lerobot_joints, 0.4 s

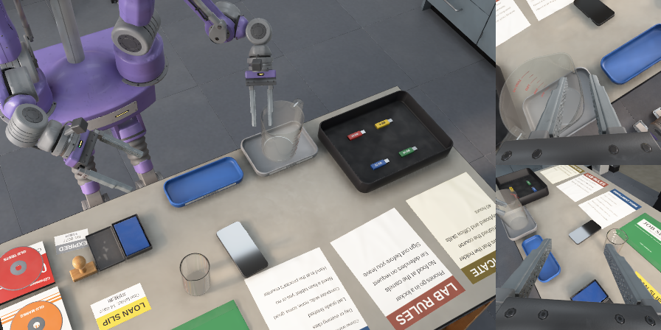R joints 1 -7 112 57 59 109, 437 -17 273, 46 71 -54, 79 -60 -11, 80. L joints 49 6 137 51 74 93, 344 373 139, 65 -28 -70, -46 -88 -8, 32. Torso joints 279. Camera 1191 -144 1302, -51 29 -81, 46 89 2
{"right_j1.pos": 1.4, "right_j2.pos": -6.8, "right_j3.pos": 111.8, "right_j4.pos": 57.0, "right_j5.pos": 58.8, "right_j6.pos": 108.6, "right_grip.pos": 100, "left_j1.pos": 48.8, "left_j2.pos": 5.5, "left_j3.pos": 137.0, "left_j4.pos": 51.0, "left_j5.pos": 73.6, "left_j6.pos": 92.7, "left_grip.pos": 40, "t1.pos": 278.6}

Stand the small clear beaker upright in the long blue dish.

{"right_j1.pos": 1.9, "right_j2.pos": 10.6, "right_j3.pos": 115.3, "right_j4.pos": 53.8, "right_j5.pos": 66.7, "right_j6.pos": 102.5, "right_grip.pos": 100, "left_j1.pos": 49.7, "left_j2.pos": -2.5, "left_j3.pos": 125.0, "left_j4.pos": 51.1, "left_j5.pos": 74.3, "left_j6.pos": 92.2, "left_grip.pos": 90, "t1.pos": 278.6}
